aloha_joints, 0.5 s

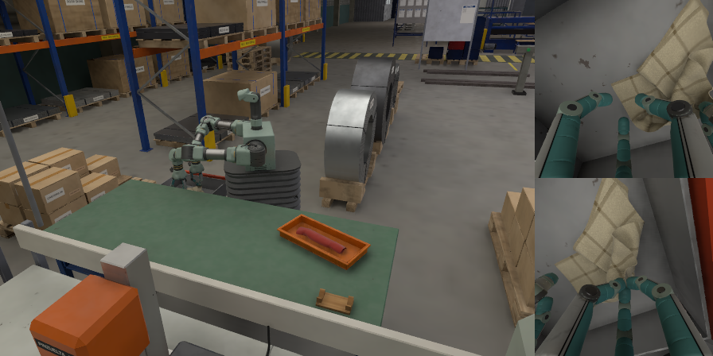R joints 92 41 -112 118 -124 84 48, 420 -187 754, 0 0 -100, -99 -11 0, 1, tips 0 -5 147, 9 7 147, -7 5 147. L joints 92 -10 -117 62 -97 80 -64, 520 -108 754, 0 0 -100, -35 -94 0, 38, tips 0 27 147, 24 -14 147, -23 -14 147. Torso joints 266. Base. Camera 102 2004 1814, -6 -90 -43, -100 8 -3
[1.614, -0.181, -2.038, 1.084, -1.693, 1.388, -1.121, 0.27, 0.000, 0.027, 0.147, 0.024, -0.014, 0.147, -0.023, -0.014, 0.147, 1.599, 0.716, -1.957, 2.062, -2.158, 1.467, 0.834, 0.00, 0.000, -0.005, 0.147, 0.009, 0.007, 0.147, -0.007, 0.005, 0.147, 0.266, 0.000, 0.000, 0.000]

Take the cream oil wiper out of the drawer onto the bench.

[1.524, -0.214, -2.068, 1.001, -1.714, 1.342, -1.129, 0.27, 0.000, 0.027, 0.147, 0.023, -0.014, 0.147, -0.023, -0.014, 0.147, 1.599, 0.717, -1.957, 2.061, -2.158, 1.466, 0.833, 0.25, 0.000, 0.022, 0.128, -0.023, -0.014, 0.118, 0.024, -0.014, 0.118, 0.266, 0.000, 0.000, 0.000]
